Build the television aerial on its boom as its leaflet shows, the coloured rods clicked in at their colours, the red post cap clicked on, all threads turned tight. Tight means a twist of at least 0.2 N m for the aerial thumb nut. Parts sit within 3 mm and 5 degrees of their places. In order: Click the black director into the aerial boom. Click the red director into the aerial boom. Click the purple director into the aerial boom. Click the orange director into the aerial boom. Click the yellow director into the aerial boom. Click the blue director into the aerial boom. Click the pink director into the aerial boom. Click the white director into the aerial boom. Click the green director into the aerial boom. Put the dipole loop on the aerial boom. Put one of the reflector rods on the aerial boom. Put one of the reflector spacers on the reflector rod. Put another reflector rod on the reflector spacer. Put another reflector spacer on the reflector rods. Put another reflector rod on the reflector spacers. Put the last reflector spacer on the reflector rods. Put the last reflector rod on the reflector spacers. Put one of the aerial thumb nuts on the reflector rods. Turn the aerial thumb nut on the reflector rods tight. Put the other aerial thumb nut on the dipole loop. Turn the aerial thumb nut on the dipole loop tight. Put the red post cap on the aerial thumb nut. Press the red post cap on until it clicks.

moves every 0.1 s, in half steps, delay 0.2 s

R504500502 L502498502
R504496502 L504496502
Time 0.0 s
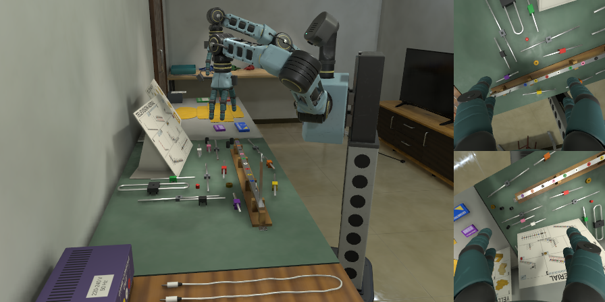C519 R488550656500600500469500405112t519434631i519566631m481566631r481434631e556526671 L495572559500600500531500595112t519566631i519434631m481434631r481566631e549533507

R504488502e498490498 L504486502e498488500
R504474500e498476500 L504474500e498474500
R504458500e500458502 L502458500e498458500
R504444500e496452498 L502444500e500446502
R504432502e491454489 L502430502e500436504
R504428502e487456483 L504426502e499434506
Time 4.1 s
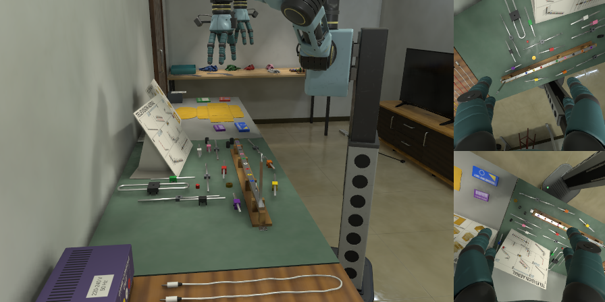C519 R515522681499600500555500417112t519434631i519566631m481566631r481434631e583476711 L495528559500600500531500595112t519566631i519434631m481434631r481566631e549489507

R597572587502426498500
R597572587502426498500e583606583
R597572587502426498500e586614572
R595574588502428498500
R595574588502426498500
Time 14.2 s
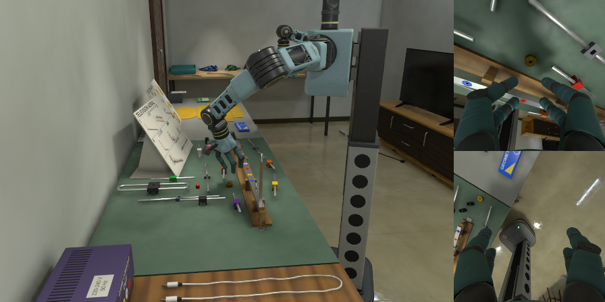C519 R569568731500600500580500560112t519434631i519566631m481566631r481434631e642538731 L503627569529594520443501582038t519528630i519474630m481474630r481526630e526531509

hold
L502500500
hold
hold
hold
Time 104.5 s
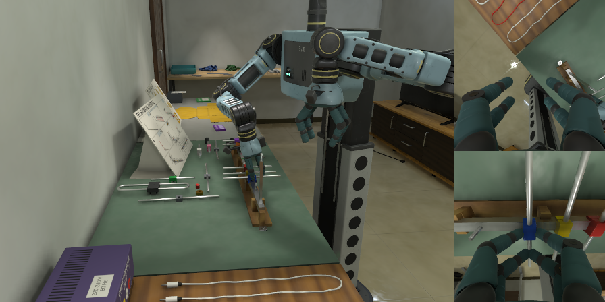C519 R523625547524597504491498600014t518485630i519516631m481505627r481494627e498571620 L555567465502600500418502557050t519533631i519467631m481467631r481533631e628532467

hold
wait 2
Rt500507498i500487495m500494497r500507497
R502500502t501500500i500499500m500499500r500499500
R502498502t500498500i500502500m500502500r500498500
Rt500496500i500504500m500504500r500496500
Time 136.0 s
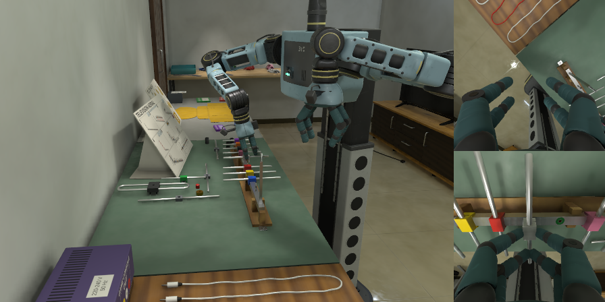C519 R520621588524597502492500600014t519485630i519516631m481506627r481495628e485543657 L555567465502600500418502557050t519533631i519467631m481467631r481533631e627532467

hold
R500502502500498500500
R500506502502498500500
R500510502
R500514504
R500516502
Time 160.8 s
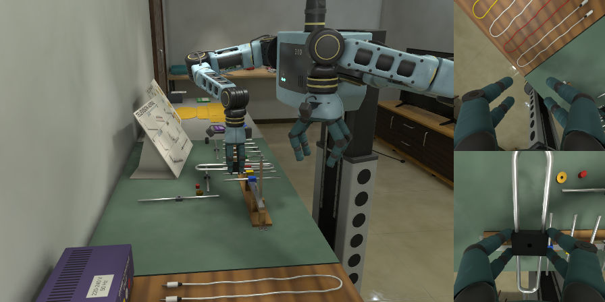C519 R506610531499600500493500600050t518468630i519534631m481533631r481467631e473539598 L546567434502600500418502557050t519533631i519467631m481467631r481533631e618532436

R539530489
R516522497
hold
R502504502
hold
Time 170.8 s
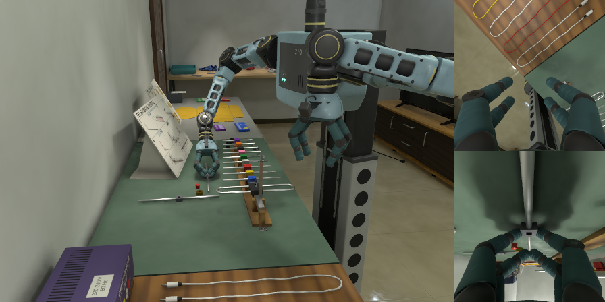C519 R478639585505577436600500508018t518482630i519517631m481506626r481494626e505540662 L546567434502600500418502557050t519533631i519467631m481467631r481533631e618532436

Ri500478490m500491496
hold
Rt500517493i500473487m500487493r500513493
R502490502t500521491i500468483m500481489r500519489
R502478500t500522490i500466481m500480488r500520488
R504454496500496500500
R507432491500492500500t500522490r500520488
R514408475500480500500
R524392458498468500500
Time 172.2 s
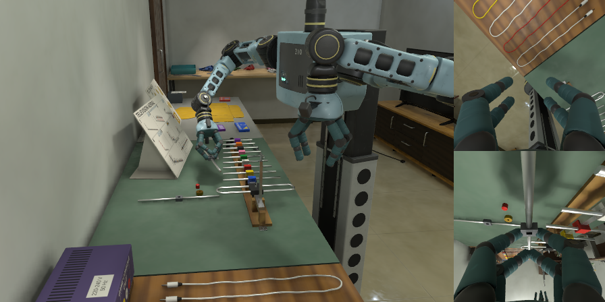C519 R484615575520577439595500532017t518483630i519517631m481505627r481495627e508534665 L546567434502600500418502557050t519533631i519467631m481467631r481533631e618532436

R561420395500446500500
R563424393500444500500
R566428389500444500500
R568432387498444500500
R568436385498444500500
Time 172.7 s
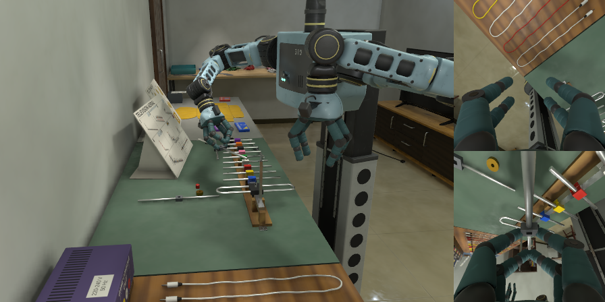C519 R495599554541577451577500564017t518483630i519517631m481505627r481495627e494536655 L545567434502600500418502557050t519533631i519467631m481467631r481533631e618532436

R570440386498444500500
R570442384498442500500
R572446382498442500500e449494319
R573450380500440500500
R573456378498438500500
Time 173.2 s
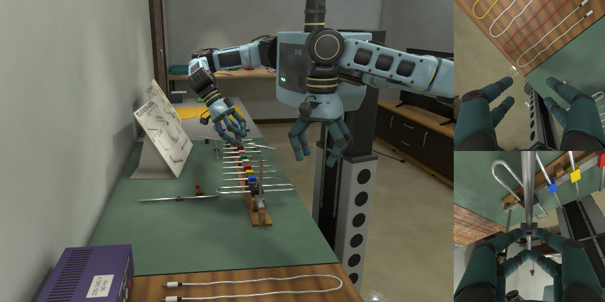C519 R508587532557577470547500588017t518483630i519517631m481505627r481495627e477538628 L546567434502600500418502557050t519533631i519467631m481467631r481533631e618533436

R572464382498436500500
R565476395498436500500
R556492414498442500500
R539508445498460500500
R522518474498478500500
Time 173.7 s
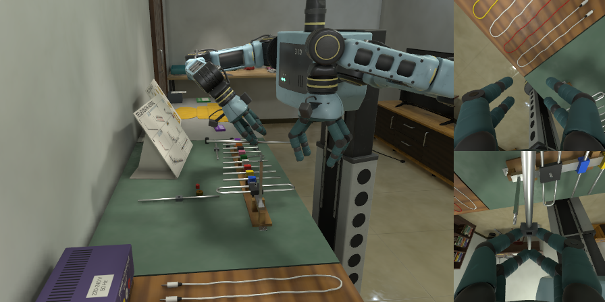C519 R521579509564577497505499600017t518483630i519517631m481505627r481495627e474537590 L546567434502600500418502557050t519533631i519467631m481467631r481533631e618532436

R509518493
hold
hold
hold
hold
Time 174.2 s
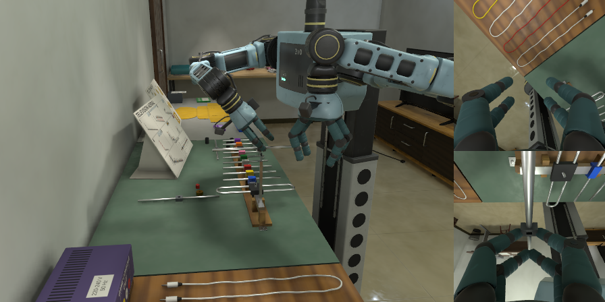C519 R525582504564576506491500600017t518483630i519517631m481505627r481495627e479538577 L546567434502600500418502557050t519533631i519467631m481467631r481533631e618532436

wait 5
R500498504
hold
hold
hold
R504506504500498500500
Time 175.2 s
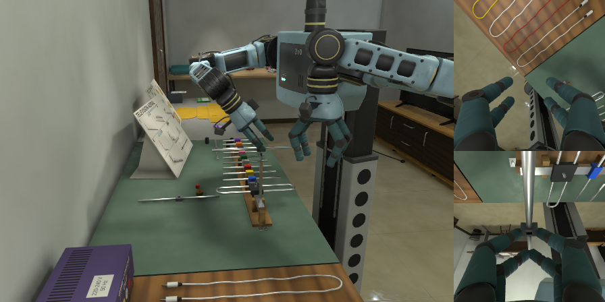C519 R525582504564576505492500600017t518483630i519517631m481505627r481495627e479538577 L546567434502600500418502557050t519533631i519467631m481467631r481533631e618532436

R504512502502498500500i500465480m500480487
R504516502
R504516502
R504516504
R504516504
R502518504
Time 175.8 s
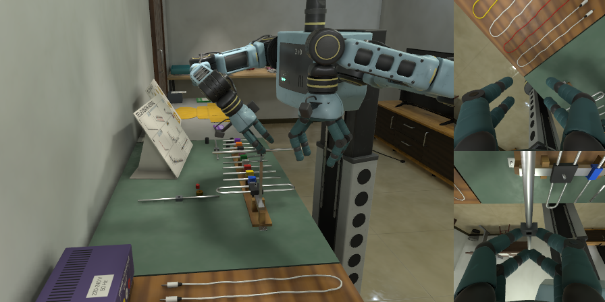C519 R525584504564576506491499600017t518483630i519517631m481505627r481495627e479539576 L546567434502600500418502557050t519533631i519467631m481467631r481533631e618532436

R502520504
R502518504
hold
hold
hold
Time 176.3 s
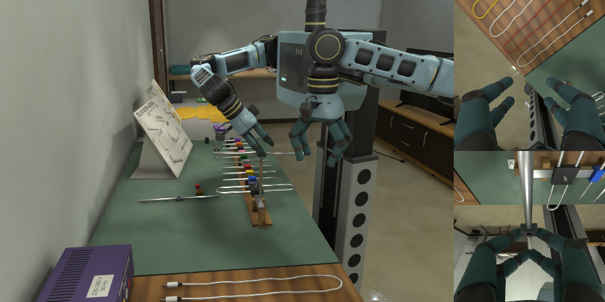C519 R525586504564577506491499600017t518483630i519516631m481505627r481495627e479540576 L546567434502600500418502557050t519533631i519467631m481467631r481533631e618532436

hold
R502514504t501524489i500464478m500478485r500522485
R502526504i500463477m500477485r500523485
R502544504
R502560504
R500572504t500525488m500477484
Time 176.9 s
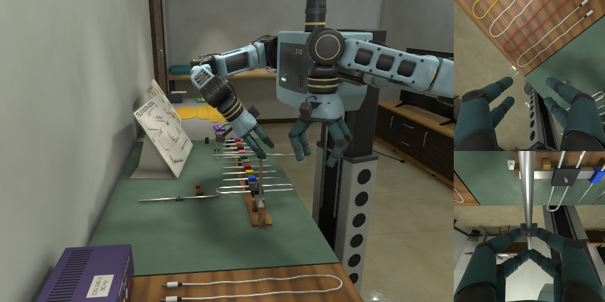C519 R525588504564577506491499600017t518483630i519516631m481505627r481495627e479540576 L546567434502600500418502557050t519533631i519467631m481467631r481533631e618532436

R502578504
R502578504
R502580504
R502580504
R502580504
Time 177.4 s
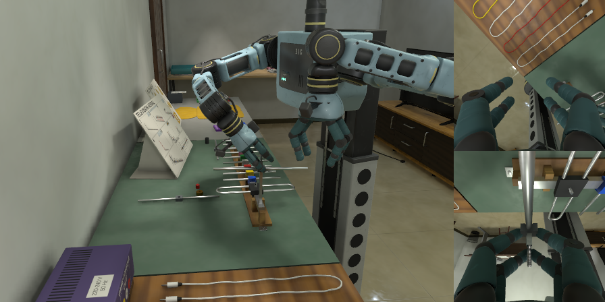C519 R525599504564576506491499600017t518483630i519516631m481505627r481495627e481546576 L546567434502600500418502557050t519533631i519467631m481467631r481533631e618532436

R502580504
R502580504
R502578504
R500574504
R502562504
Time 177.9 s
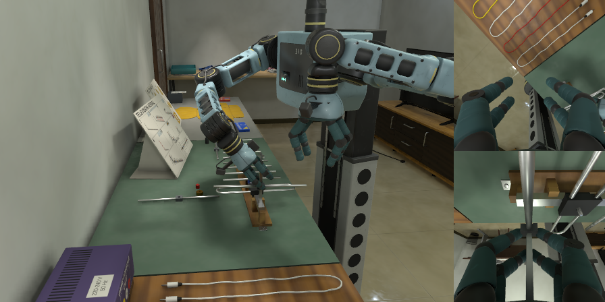C519 R525614504564576507491499600017t518483630i519516631m481505627r481495627e484552574 L546567434502600500418502557050t519533631i519467631m481467631r481533631e618532436

R502550504
R502538504
R502530504
hold
hold
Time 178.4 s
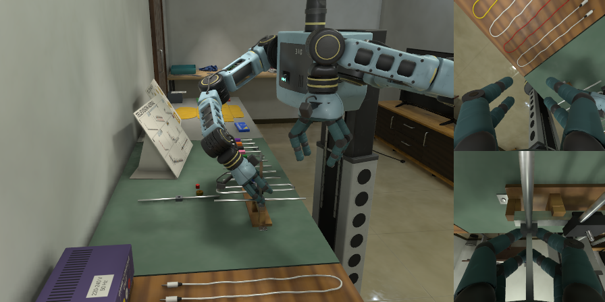C519 R525624504564576507491499600017t518483630i519516631m481505627r481495627e487557573 L546567434502600500418502557050t519533631i519467631m481467631r481533631e618532436

hold
hold
R500506504t500519492i500471485m500482489r500518489
R498500504t500507498i500489497m500494497r500506497
R498498504t500499500i500501500m500501500r500499500
Rt500497500i500503500m500503500r500497500
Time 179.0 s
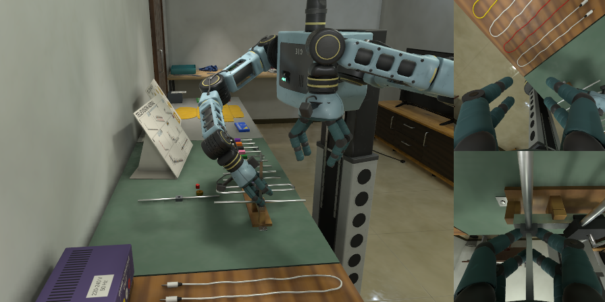C519 R525625504564577507491499600017t518483630i519516630m481505627r481495627e488557572 L546567434502600500418502557050t519533631i519467631m481467631r481533631e618532436

Rt500495500i500505500m500505500r500495500
Rt500494500i500506500m500512502r500488502
Rt501495500i500507500m500513503r500487503
Rt501499500m500511503r500489503
Rt500496500i500506500m500512502r500488502
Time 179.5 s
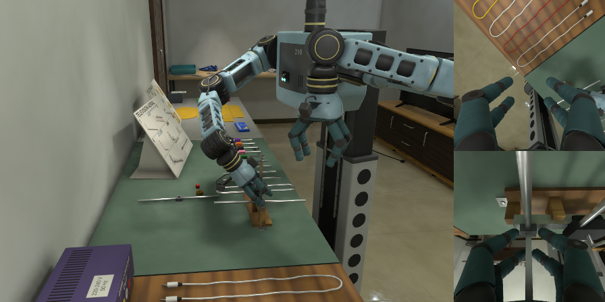C519 R525625504564576507491499600030t518476631i519522631m481514628r481486628e488557573 L546567434502600500418502557050t519533631i519467631m481467631r481533631e618532436

R496492502t500492500i500508500m500513501r500486501
R488484501m500511501r500489501
R476472500
R466464497
R458460496
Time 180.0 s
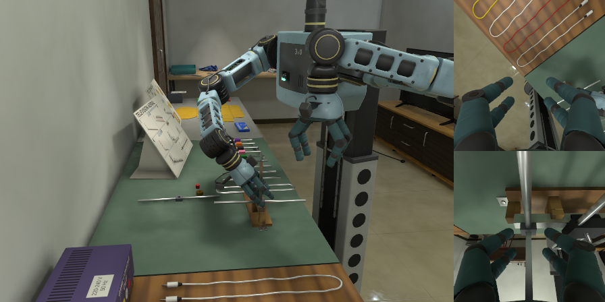C519 R524623504564576507491499600047t519468631i519532631m481531631r481469631e487557573 L546567434502600500418502557050t519533631i519467631m481467631r481533631e618532436

R456458498
R454460498
R454460502
R456464522500502500500
R458468549500506500500
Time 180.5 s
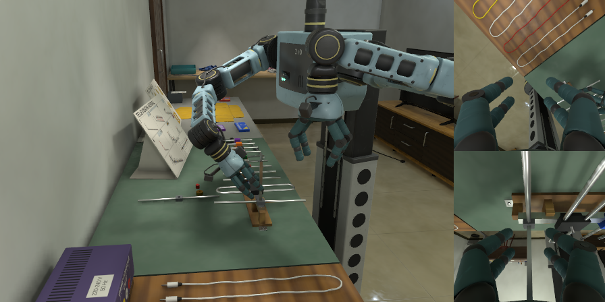C519 R515616503564577506491499600049t519467631i519533631m481533631r481468631e485553573 L546567434502600500418502557050t519533631i519467631m481467631r481533631e618532436

R462476587500510500500
R466484618500514500500
R472490640500514500500
R475492650500516500500e470482660
R479494655500514498500e484476659
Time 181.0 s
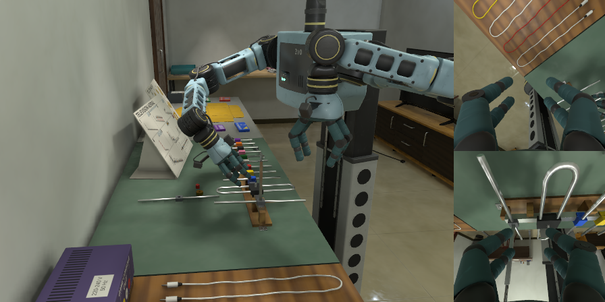C519 R507611516564577502497499600049t519467631i519533631m481533631r481468631e478550586 L546567434502600500418502557050t519533631i519467631m481467631r481533631e618532436

R481494655500514498500
R481494655500514498500
R483494655500512498500
R483494655502512498500
R485496655502512498500
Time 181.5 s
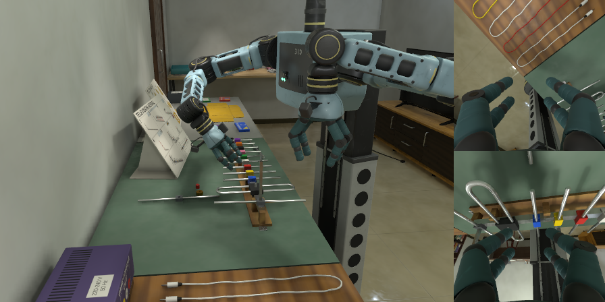C519 R503610545564577495507500600049t519467631i519533631m481533631r481468631e476545618 L546567434502600500418502557050t519533631i519467631m481467631r481533631e618532436

R485498655502512500500
R487498655500512500500
R488500658500512498500
R490500658502510498500
R491502656502510498500
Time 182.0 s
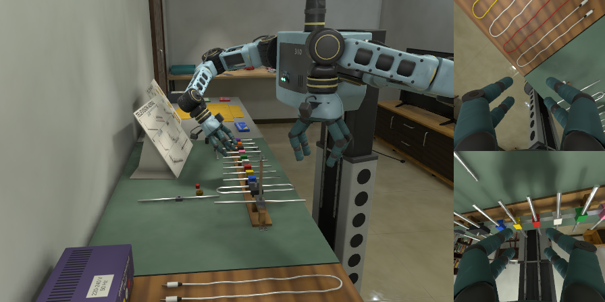C519 R500609575563577489516501599049t519467631i519533631m481533631r481468631e487540646 L546567434502600500418502557050t519533631i519467631m481467631r481533631e618532436

R493504656502510500500
R495508656502510500500
R497510656502510500500
R497512656502510500500
R499512656502510498500
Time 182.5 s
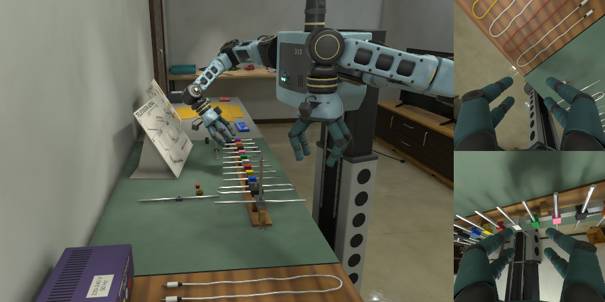C519 R498609605562577484524501597049t519467631i519533631m481533631r481468631e506532664 L546567434502600500418502557050t519533631i519467631m481467631r481533631e618532436

R501516657500510500500e568478526 Le498500500
R503518657500510500500e556484521
R507522655500510500500e547488514
R509526655502510500500e529490509
R511530653502510500500e518496506
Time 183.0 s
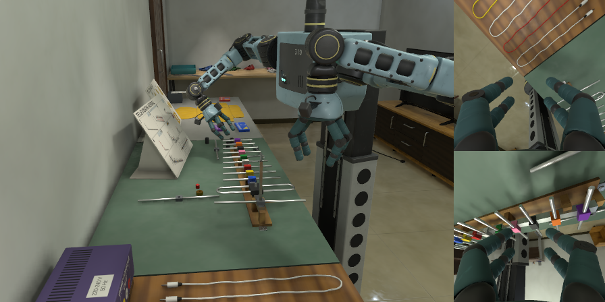C519 R497612635561577479531501595049t519467631i519533631m481533631r481468631e521527670 L546567434502600500418502557050t519533631i519467631m481467631r481533631e618532436

R511534653502510500500
R513540650502510500500
R514546644502510500500
R515552626502508500500
R513554602502506500500
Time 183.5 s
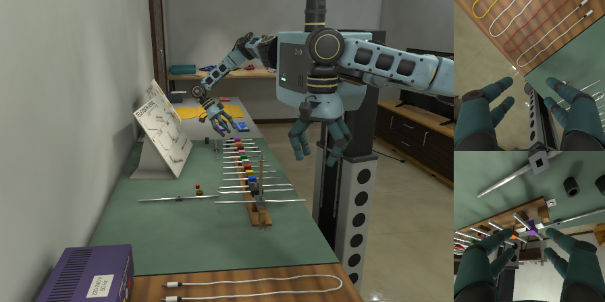C519 R499619664559576474539501592049t519467631i519533631m481533631r481468631e524526671 L546567434502600500418502557050t519533631i519467631m481467631r481533631e618532436

R508550567
R505542537504502502500
R503528516
hold
hold
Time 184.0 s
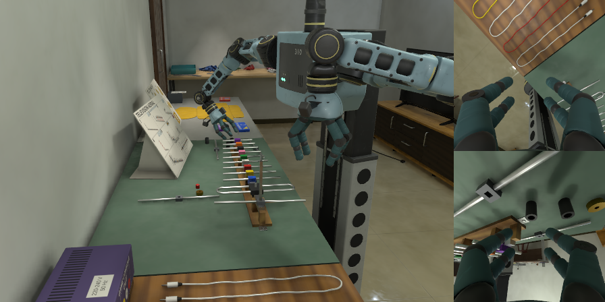C519 R501628679559576472543501590049t519467631i519533631m481533631r481468631e516531669 L545567434502600500418502557050t519533631i519467631m481467631r481533631e618532436

hold
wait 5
R502500496
hold
hold
hold
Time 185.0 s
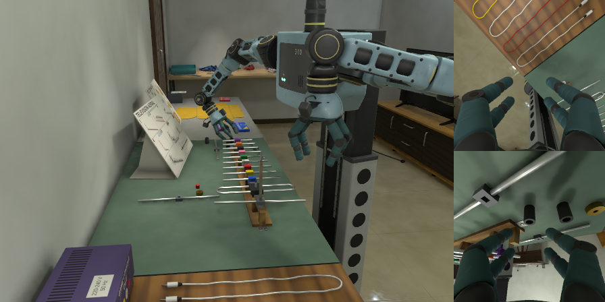C519 R501629680558577473543500591049t519467631i519533631m481533631r481468631e515532668 L546567434502600500418502557050t519533631i519467631m481467631r481533631e618532436

hold
R502512500t500511500i500488500m500488500r500512500
R502526500
R502536500t500511500i500488500m500488500r500512500
R502536498t500511500i500488500m500487500r500512500
R502526500t500501500i500498500m500497499r500503499
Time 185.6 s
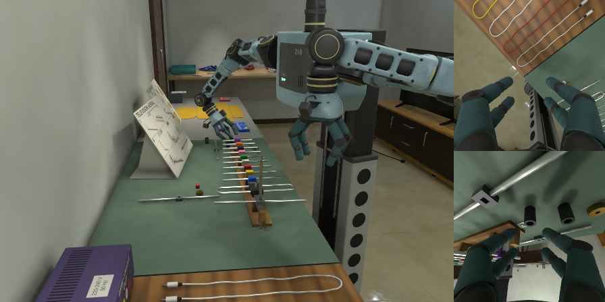C519 R502631679558577473543500590034t519475631i519525631m481525631r481475631e514533668 L546567434502600500418502557050t519533631i519467631m481467631r481533631e618532436

R502514500500500500500t500505499i500492498m500491497r500509497
R502506500t500504500i500495500m500496500r500504500
Rt500504501i500496501
Rt500501500i500498499m500499500r500501500
Rt500504498i500491496m500494497r500506497
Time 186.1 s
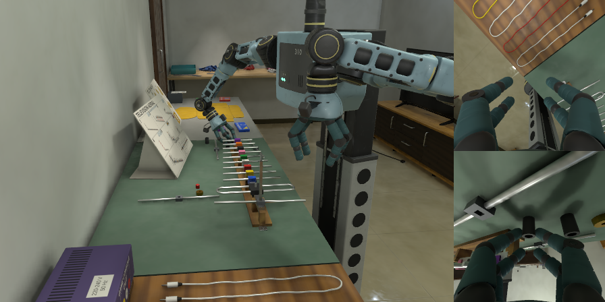C519 R502636679558576472543500590016t519483631i519516631m481513630r481487630e510536666 L545567434502600500418502557050t519533631i519467631m481467631r481533631e618532436

Rt500508496i500484493m500488494r500512494
Rt500509496
Rt500511496i500484493m500491496r500509496
hold
hold
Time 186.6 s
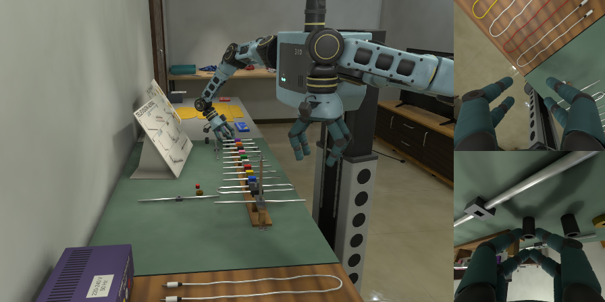C519 R502636679558576472543500590014t519484630i519514630m481506627r481494627e510536666 L546567434502600500418502557050t519533631i519467631m481467631r481533631e618532436

R502490500
R502476498
R503452490
R504430478
R508412453
R512402427
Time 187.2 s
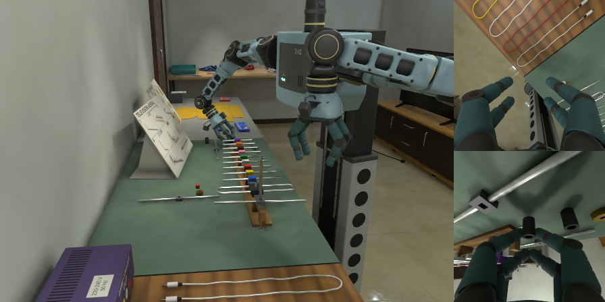C519 R502632679558576472543500590014t519484630i519515630m481506627r481494627e513534667 L545567434502600500418502557050t519533631i519467631m481467631r481533631e618532436

R517404401
R518410385
R521420373
R521428367
R522436363e538484503
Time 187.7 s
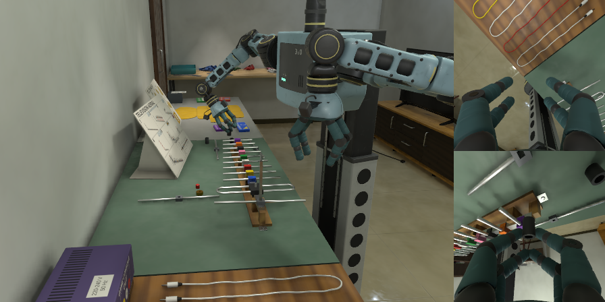C519 R504614662558577473542500591014t519484630i519515630m481506627r481494627e528523672 L546567434502600500418502557050t519533631i519467631m481467631r481533631e618532436

R524440360
R524444358
R524448356
R524452356
R524454356
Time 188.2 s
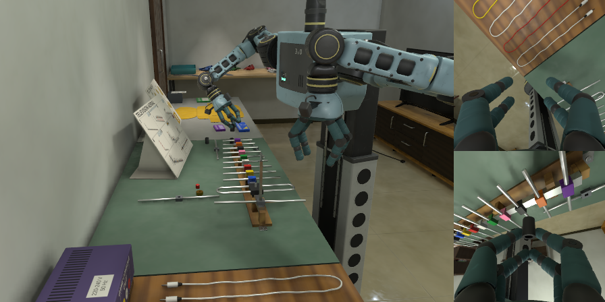C519 R507602636558577474542500591014t519484630i519515630m481506627r481494627e536519673 L546567434502600500418502557050t519533631i519467631m481467631r481533631e618532436

R524456356
R525456354
R525458354
R525460354
R525462354
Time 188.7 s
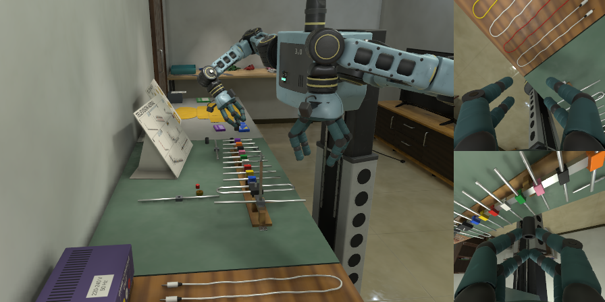C519 R511594607558577474542499591014t519484630i519515630m481506627r481494627e530521672 L546567434502600500418502557050t519533631i519467631m481467631r481533631e618532436

R525462352
R525464352
R525464352e368544418
R527466352e370540403
R527468352e374534383
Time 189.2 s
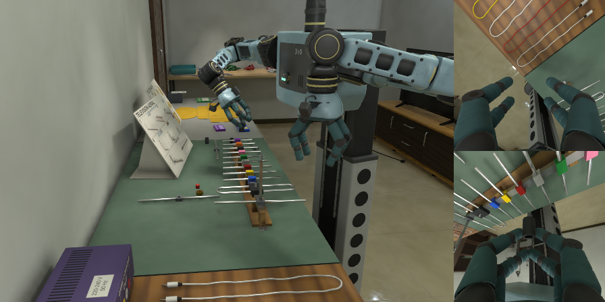C519 R515587579558577474542499591014t519484630i519515630m481506627r481494627e509529666 L546567434502600500418502557050t519533631i519467631m481467631r481533631e618532436

R527470352e383528368
R527470350
R527470350
R527472350
R527474350
